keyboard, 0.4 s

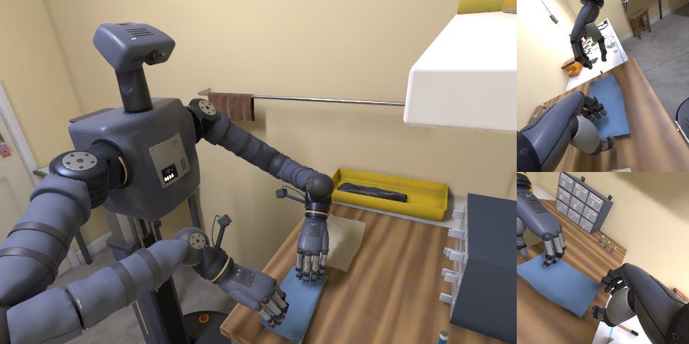R -26 554 466, 18 98 10, 92 -13 -37, 34, tips 15 23 124, 21 71 125, 4 71 125, -12 72 121, -28 74 109. L 74 597 619, -9 100 -3, 27 5 96, 41, tips 15 -19 124, 21 -75 125, 4 -75 125, -13 -75 122, -27 -77 109. Base. Camera 768, -4 44 90, 100 8 0

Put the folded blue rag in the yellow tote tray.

R> d2 r2 s4 L> d3 f5 s2 e4
